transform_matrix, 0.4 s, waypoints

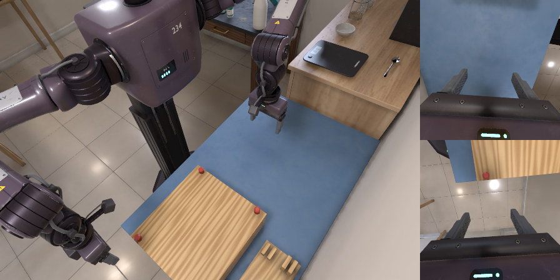R 278 -474 219, 0 0 -100, 100 1 0, 81. L 378 127 225, 0 0 -100, -100 -1 0, 89. Base. Camera 653 -364 901, -45 39 -80, 75 65 -10
right matrix: -0.005 1.000 -0.004 0.278 1.000 0.005 0.004 -0.474 0.004 -0.004 -1.000 0.219; gripper: 0.081
left matrix: 0.008 -1.000 0.003 0.378 -1.000 -0.008 0.000 0.127 0.000 -0.003 -1.000 0.225; gripper: 0.089
base: 0.000 0.000 0.000

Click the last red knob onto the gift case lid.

done
